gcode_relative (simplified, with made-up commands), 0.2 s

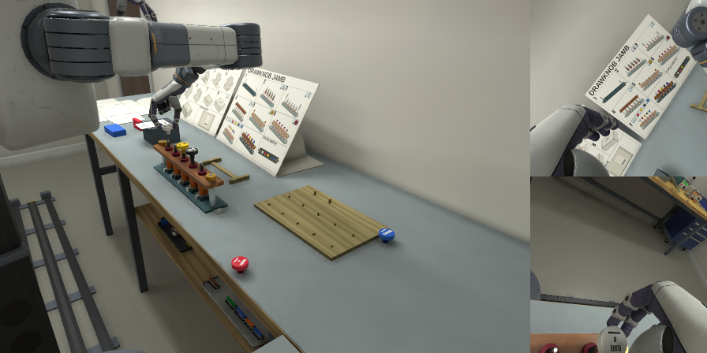R 428 127 164, 0 -1 -100, -74 67 0, 26, tips 17 26 124, 25 67 126, 5 67 125, -10 43 56, -22 42 51. L 511 378 432, 0 0 -100, -77 64 0, 96, tips 15 12 123, 21 -106 124, 4 -106 125, -13 -107 122, -28 -104 102. Base. Camera -201 -862 509, 67 61 -42, 68 -74 -1

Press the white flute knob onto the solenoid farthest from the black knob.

T1 G91 G1 X-1.0 Y3.1 Z-7.7 A0.0 B0.0 C0.3 S11.3
T1 M100 (thumb) -1.2 0.6 0.2
